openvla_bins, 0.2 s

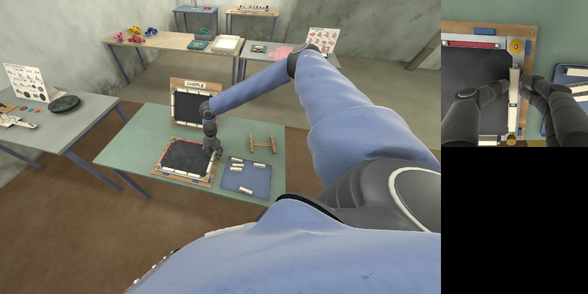R -49 52 990, 3 61 79, 97 19 -18, 20, tips 0 -22 176, 15 20 178, -15 21 178. Base. Camera 873, 0 -60 -80

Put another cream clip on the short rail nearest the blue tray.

128 127 127 128 128 128 36 128 128 128 128 128 128 128 128 128 128 128 128
